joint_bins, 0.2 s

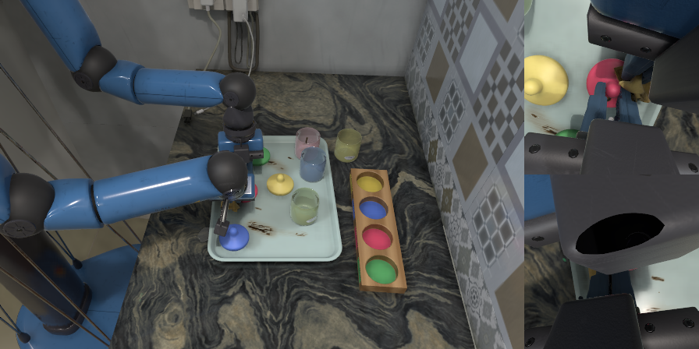R joints -21 13 77 27 -83 -75, 476 48 28, -5 47 -88, 100 9 -1, 7. L joints -11 9 88 12 -93 -68, 492 90 35, 4 -21 -98, -99 -17 0, 16. Torso joints 799. Base. Camera 588 -517 752, -6 66 -75, 100 8 -1

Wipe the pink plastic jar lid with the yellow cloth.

129 133 120 128 130 126 21 128 128 128 128 128 128 0 128 128 128 128
